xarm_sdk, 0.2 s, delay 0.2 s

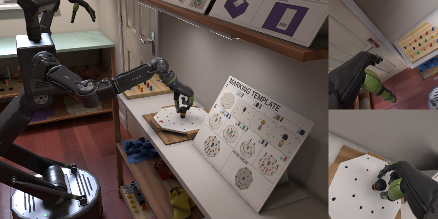R 554 -559 76, -1 0 -100, 95 -32 -1, 17, tips 0 24 125, 29 68 126, 6 45 70, -10 42 62, -22 41 56. L 288 174 343, 0 0 -100, -100 0 0, 96, tips 15 12 123, 21 -106 124, 4 -106 125, -13 -107 122, -28 -104 102. Base. Camera -25 -1737 685, 35 84 -42, 92 -38 0
right.set_servo_cartesian([553.7, -558.9, 76.0, -179.5, 0.4, 71.1])
right.set_gripper_position(151)
right.move_thumb(0.3, 24.5, 125.0)
right.move_index(29.4, 68.5, 125.6)
right.move_middle(6.4, 44.6, 70.1)
right.move_ring(-9.9, 41.6, 62.2)
right.move_little(-21.7, 41.0, 55.9)
left.set_servo_cartesian([287.6, 174.3, 343.1, 179.9, 0.1, -90.0])
left.set_gripper_position(850)
left.move_thumb(15.0, 12.0, 123.1)
left.move_index(21.1, -105.6, 124.2)
left.move_middle(4.0, -106.2, 125.3)
left.move_ring(-12.6, -106.9, 121.5)
left.move_little(-28.1, -104.4, 102.2)
base.move(0.0, 0.0, 0.0)

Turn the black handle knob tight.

right.set_servo_cartesian([553.6, -559.1, 75.8, -179.5, 0.4, 71.1])
right.set_gripper_position(0)
right.move_thumb(6.0, 40.1, 124.0)
right.move_index(26.3, 52.6, 122.6)
right.move_middle(6.4, 44.6, 70.2)
right.move_ring(-10.0, 41.6, 61.9)
right.move_little(-21.3, 41.1, 55.4)
left.set_servo_cartesian([287.6, 174.3, 343.1, 179.9, 0.0, -90.0])
